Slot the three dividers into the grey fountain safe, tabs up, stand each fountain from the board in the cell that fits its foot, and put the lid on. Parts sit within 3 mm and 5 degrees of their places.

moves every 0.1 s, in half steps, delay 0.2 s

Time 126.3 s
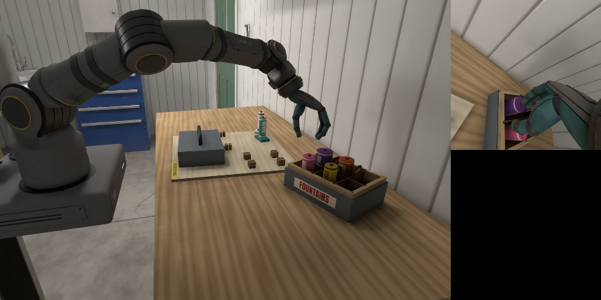C522 R553553419499599484599499487034t513516604i518562605m503563606e465497381

R462502622480400492500e504508507
R462502622481400490500e507514510
R464502621483400486500e510520510
R464504621484400485500e514528514
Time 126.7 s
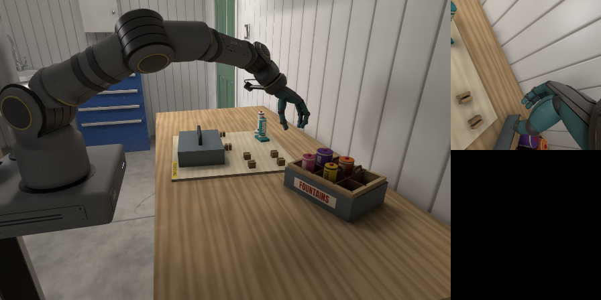C522 R548554439513596474591499542034t513516604i518562605m503563606e465497382

R464502621487398482500e517538514
R462502619488400480500e519548518
R464502618493400479500
R464504615497400477500
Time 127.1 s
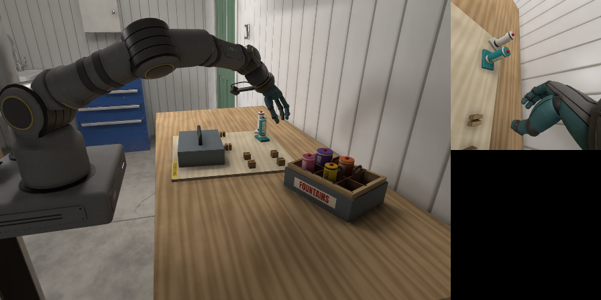C522 R543554459534592478555500583034t513516604i518562605m503563606e467501385

R469502609500404477500
R470504599501410479500
R477502581503426483500
R481504560503444486500
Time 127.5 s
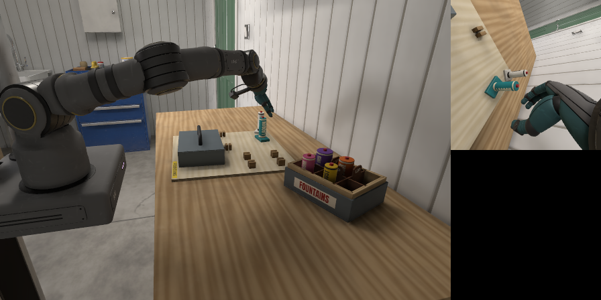C522 R538554479551586499504499600034t513516604i518562605m503563606e470510389

R489502534503466491500
hold
hold
R500498500
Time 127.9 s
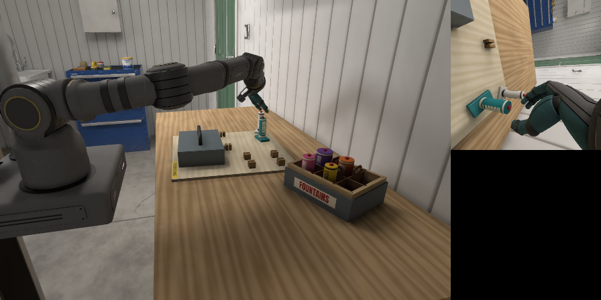C522 R535555491555582518469499595034t513516604i518562605m503563606e471519397

hold
hold
R500516500t500497500i500503500m500503499
R500532500501502499500
R500548500
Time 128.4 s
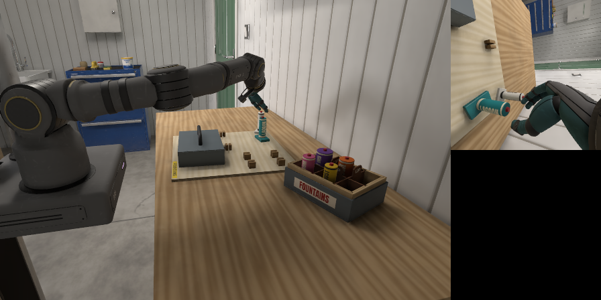C522 R535555491555581520466499594034t513516604i518562605m503563606e471519397

R500550500m500501500e501524493
R501546499499502499500e501528499
R500540500e500522500
R499526499
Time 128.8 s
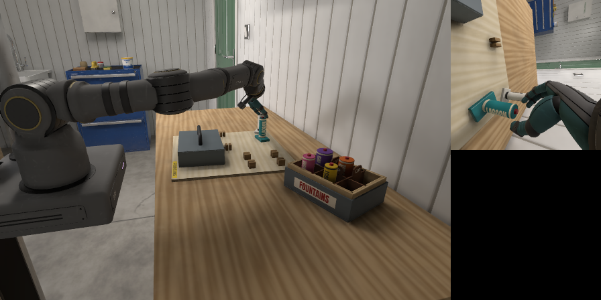C522 R535561492555581520467499594039t513513604i518565605m503566605e471522397

R499514499500500500500
hold
hold
hold
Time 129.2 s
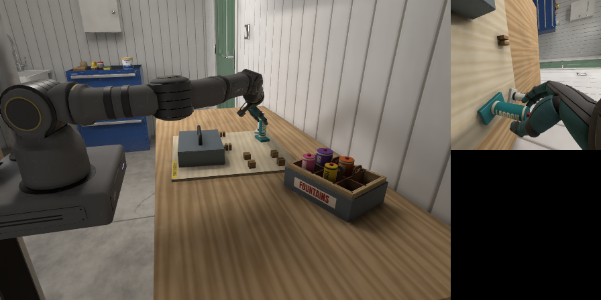C522 R535566492556581519468500595040t513513604i518565605m503566605e472525397

Rt500505500i500495500m500495500
Rt500511500i500489500m500489500
Rt500512500i500488500m500488500
Rt500508500i500493500m500492500
Rt500502499i500499499m500501499
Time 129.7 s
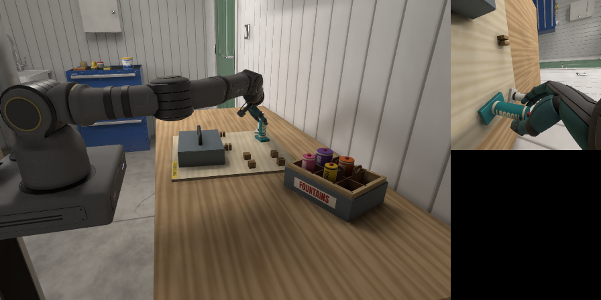C522 R535566492556581519468500595031t513518604i518560605m503561605e472525397

Rt501503499i500498499
R501488499t501506499i500495499m500499500
R501468499m500497500
R503442491500502500500
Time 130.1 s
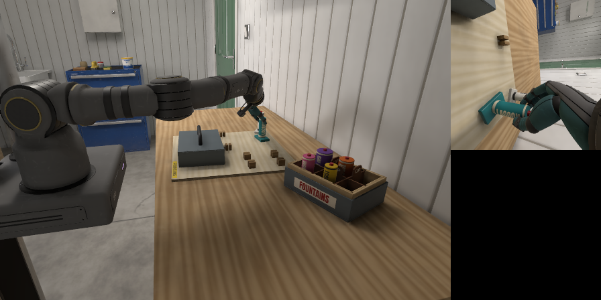C522 R535566492556581519468500595023t513522604i518557605m503557604e472525397

R507420482500506500500i499495499
R519416454500516500500
R534430422500528500500m500499500e499452443
R546450392497538500500e497456428
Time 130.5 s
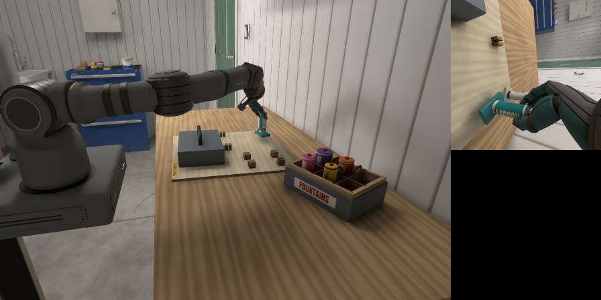C522 R535559491556581519469500595021t513522605i518556606m503555605e472521396

R553464376497544500500
R557472372497548500500
R557472372500548500500
R559474370499548501500
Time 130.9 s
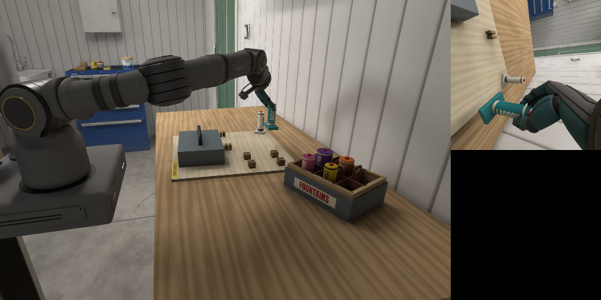C522 R541550476558581508486501599021t513522605i518556606m503555605e471514386

R557472369499548501500e482464449
R559472370497548500500e482470458
R559472370497548500500
R559472370497548500500
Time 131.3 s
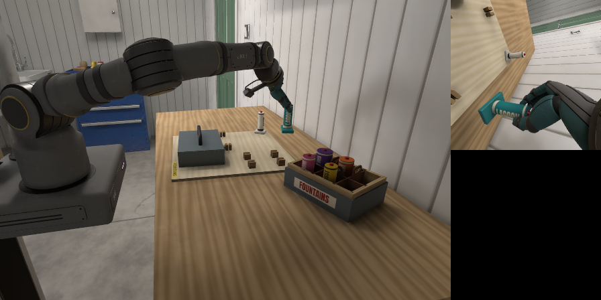C522 R550546456558581492512501599021t513522605i518556606m503555605e468507377

R557472372497548500500
R559472370497548500500
R560474372499548501500e494494494
R560472372499548501500e503504503
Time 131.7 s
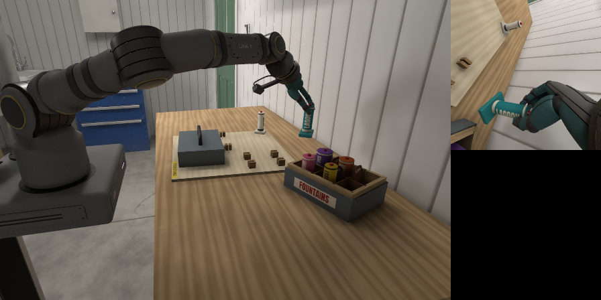C522 R560542434554581476538503593021t513522605i518556606m503555605e466502372

R559474370499548501500t499506499
R559474370497548500500
R559474370497548500500
R556490382497544500500
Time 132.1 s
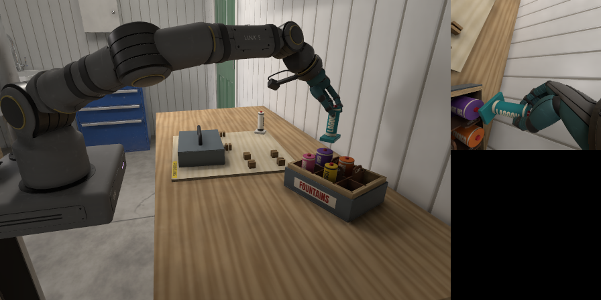C522 R569538414545581463560503580021t513522605i518556606m503555605e465502371

R548516399499538501500
R534542425499528501500
R521554456
R510548479
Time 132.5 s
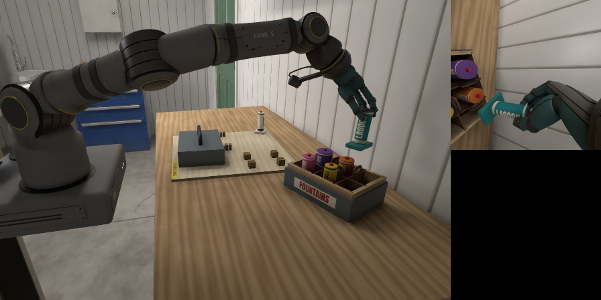C522 R577536394533581452578505562021t512522605i518556606m503555605e468505377

R503530494499502499500
Rt501506499
hold
hold
